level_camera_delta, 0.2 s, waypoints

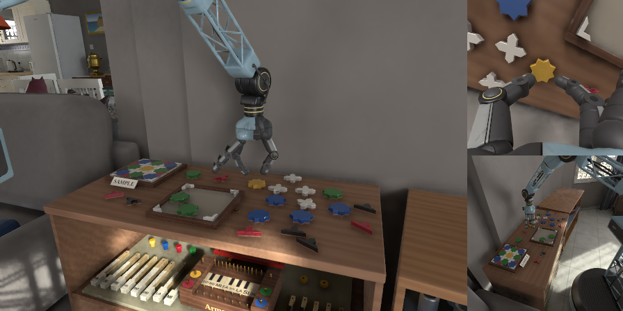R 55 361 965, 0 100 0, -100 0 3, 33, tips 0 -29 176, 30 125 157, 0 28 178, -30 125 157. Base. Camera 422, -1 31 95, 100 4 0

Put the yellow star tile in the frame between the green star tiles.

R501517500500501500501t500500500i500500500m500500500r500500500 B500500500
